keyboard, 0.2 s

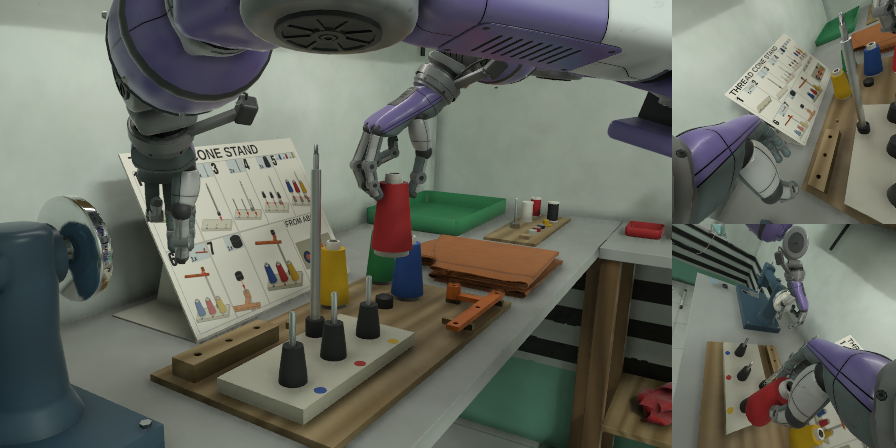R 79 126 808, -1 100 1, -97 0 -26, 35, tips 15 22 124, 24 72 125, 6 72 125, -10 43 56. L -178 177 684, 0 100 0, 26 0 -96, 35, tips 15 -22 124, 24 -72 125, 6 -72 125, -10 -40 66. Base. Camera 360, 0 21 98, 100 -1 0

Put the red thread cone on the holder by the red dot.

R> a14 s26 x15
